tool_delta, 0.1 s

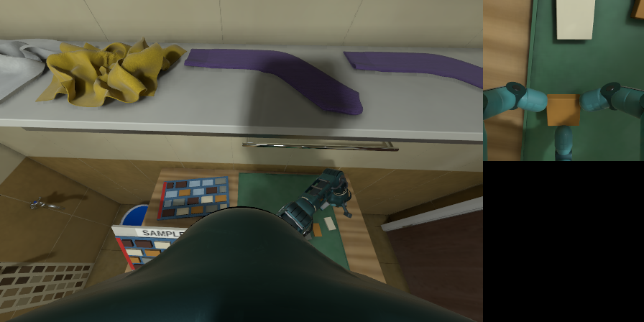R 423 795 261, 0 100 0, -93 0 36, 36, tips 0 -27 136, 23 13 137, -22 13 136. Base. Head 0 57. Camera 833, 0 84 54, 100 0 0

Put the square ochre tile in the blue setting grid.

R519542489501501485485t500508496i488493493m511494494 B500500500 E501500
